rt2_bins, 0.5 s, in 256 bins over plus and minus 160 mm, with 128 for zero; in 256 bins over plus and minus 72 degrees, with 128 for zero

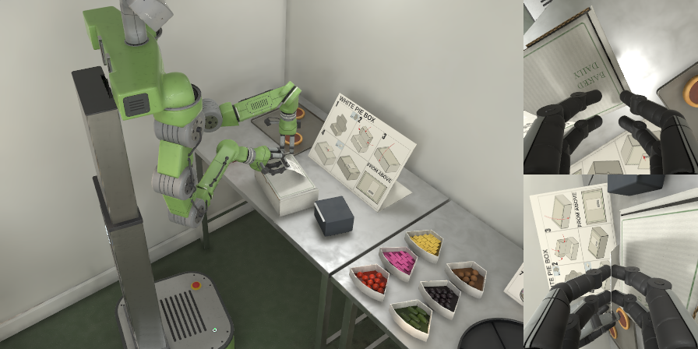R 505 4 167, 87 -1 -50, -50 0 -87, 0, tips 18 -5 146, 18 6 146, -18 5 146, -18 -6 146. L 572 115 140, 0 0 -100, 46 89 0, 21, tips 18 18 147, 18 -19 146, -18 -18 146, -18 18 147. Base. Camera -214 -1507 1562, 29 70 -66, 92 -39 0

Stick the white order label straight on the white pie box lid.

0 121 125 105 128 128 130 255 128 128 128 128 128 128 128 128 128 128 128 128 128 111 127 128 127 128 212 128 128 128 128 128 128 128 128 128 128 128 128 128 128 128
